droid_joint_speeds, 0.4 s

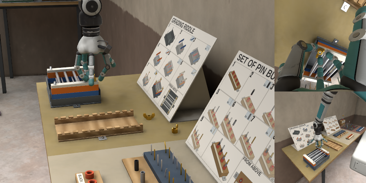R joints 7 47 106 0 27 -149, 563 -59 96, 0 0 -100, -80 61 0, 36, tips 0 -26 147, 113 -37 129, 15 21 146, -15 21 146, -113 -37 129. Torso joints 861. Base. Camera 146 -1547 578, 34 88 -33, 93 -37 -1

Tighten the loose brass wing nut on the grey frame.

[0.00, 0.00, 0.00, 0.00, 0.00, 0.00, 0.85, 0.000, 0.021, 0.000, 0.000, 0.000, 0.000, -0.010, -0.013, 0.000, 0.009, -0.013, 0.000, 0.000, 0.000, 0.000, 0.000, 0.000, 0.000, 0.000]
